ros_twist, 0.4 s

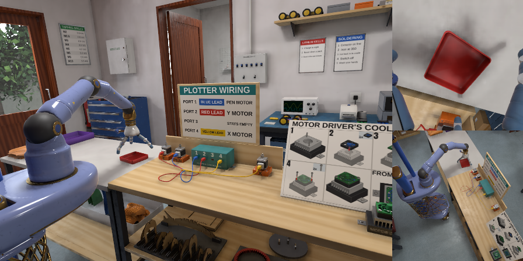R 636 189 42, 1 -1 -100, 99 -13 1, 142, tips 0 -108 127, 95 55 129, -94 55 130. Base. Camera -376 -868 485, 83 51 -24, 51 -86 -6

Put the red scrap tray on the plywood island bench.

twist: {linear: {x: -0.001, y: -0.003, z: -0.095}, angular: {x: 0.00, y: 0.00, z: 0.00}}
gripper: {position: 0.142}
thumb: {thumb_x: 0.000, thumb_y: 0.000, thumb_z: 0.000}
index: {index_x: 0.000, index_y: 0.000, index_z: 0.000}
middle: {middle_x: 0.000, middle_y: 0.000, middle_z: 0.000}
cmd_vel: {linear: {x: 0.000, y: 0.000}, angular: {z: 0.000}}
